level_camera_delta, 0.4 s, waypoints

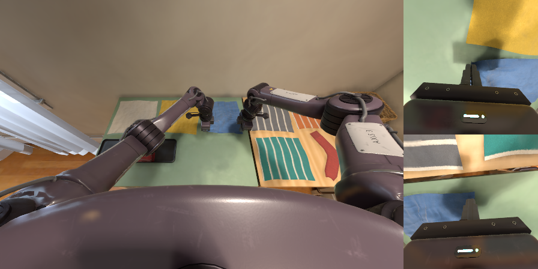R 236 688 424, 0 100 0, -1 0 -100, 0. L 19 688 425, -1 100 0, 0 0 100, 2. Base. Head 0 60. Camera 1509, 0 87 49, 100 0 0

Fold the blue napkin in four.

R499506502503500500540 L500501500500500500499 B500500500 E500499
